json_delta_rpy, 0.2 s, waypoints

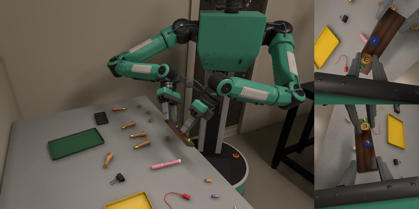R 591 -247 154, 73 17 -66, 63 -55 55, 43. L 660 -181 157, 25 -52 -82, -82 33 -46, 24. Camera 1377 -167 642, -87 -15 -47, -17 99 0

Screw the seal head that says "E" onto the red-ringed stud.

{"right": {"position": {"x": 0.0, "y": 0.2, "z": 0.7}, "rotation": {"roll": 0.1, "pitch": -0.2, "yaw": -0.1}, "grip": 0.30}, "left": {"position": {"x": -0.1, "y": 0.0, "z": -0.2}, "rotation": {"roll": 10.5, "pitch": -13.4, "yaw": -25.4}, "grip": 0.12}}
